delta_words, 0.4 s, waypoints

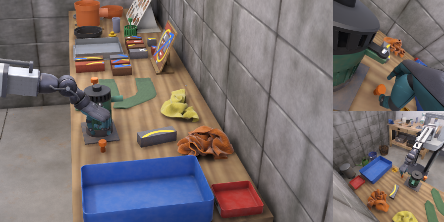R -240 906 1566, -1 100 0, 100 1 3, 23, tips 15 18 122, 15 77 123, 6 36 84, -8 31 78, -18 32 69. Base. Camera 990, 1 46 89, 100 -1 0

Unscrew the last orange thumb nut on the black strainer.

R left 42 up 90 away 39 cw 27t500499500i500500500m500501502r500500500l500500501 B500500500
